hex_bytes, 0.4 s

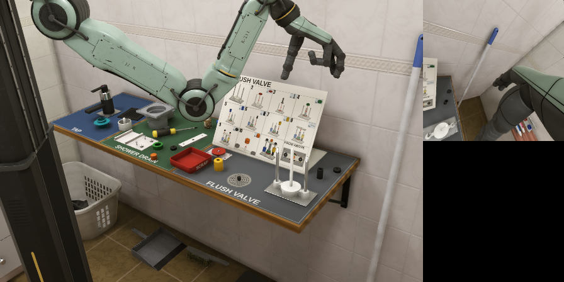R 249 370 1073, 0 100 0, 100 0 4, 115, tips 19 -13 147, 30 125 149, 8 126 150, -13 48 80. Base. Camera 802, -3 47 88, 100 6 0

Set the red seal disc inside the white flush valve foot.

800800800800800800000800800800800800800800800800800800800800800A92
